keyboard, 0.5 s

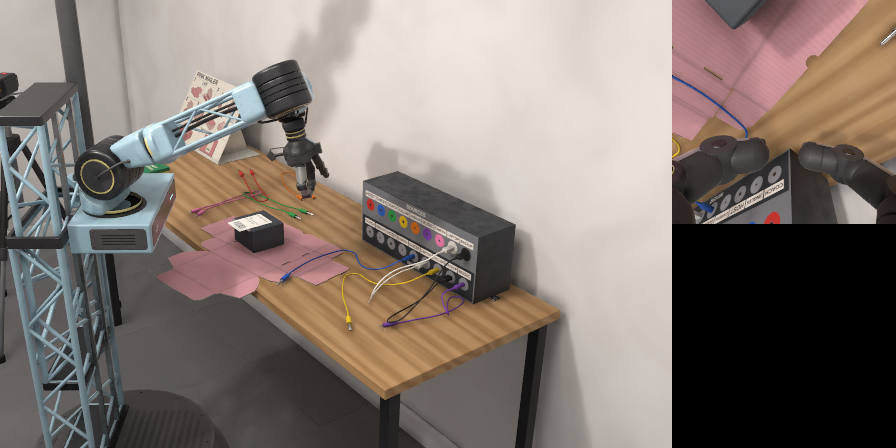R -77 953 2282, 22 98 -3, 15 0 99, 22, tips 0 -24 158, 30 125 157, 0 22 160, -30 121 161. Base. Camera 1112, 0 42 91, 100 0 0

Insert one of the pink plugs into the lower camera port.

> a67 f4 w85 i3 e20 x1
